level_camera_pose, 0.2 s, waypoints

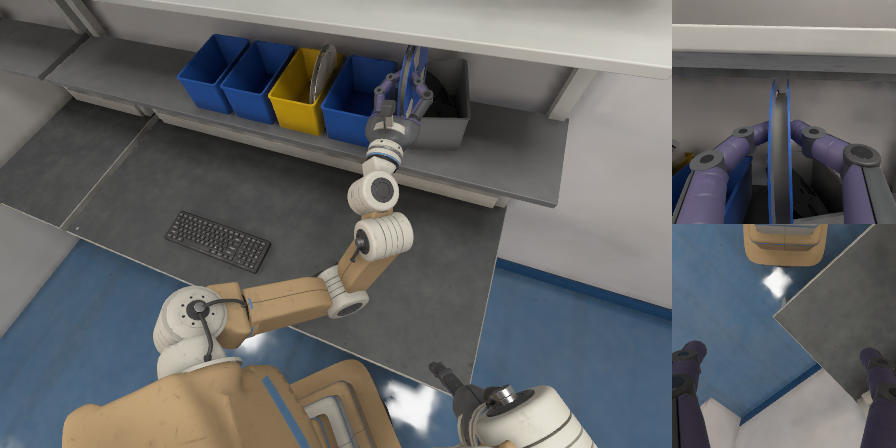R 113 526 -39, 0 100 0, -39 0 92, 126, tips 0 -74 146, 0 74 147. L 84 406 503, 33 -18 93, 94 -7 -34, 7, tips 0 11 145, 0 -13 145. Camera 1105, -10 88 46, 99 12 0
R528631240500600500461500592126t500500500i500500500 L521601376533482593594493466007t500500500i500500500

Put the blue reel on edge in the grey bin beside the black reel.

R528632240500600500461500592126 L526602386534481592593493464000t500475486i500541471
